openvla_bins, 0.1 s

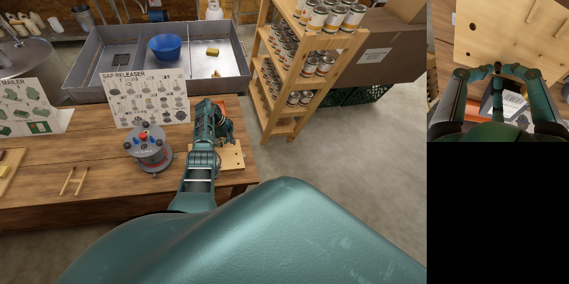R 40 -2 883, 1 54 84, -100 -3 3, 19, tips 0 -18 152, 15 9 152, -15 9 152. Base. Head -46 57. Camera 821, 0 -54 -84

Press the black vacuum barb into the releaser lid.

128 130 131 128 128 128 33 128 128 128 128 128 128 128 128 128 128 128 128 128 128
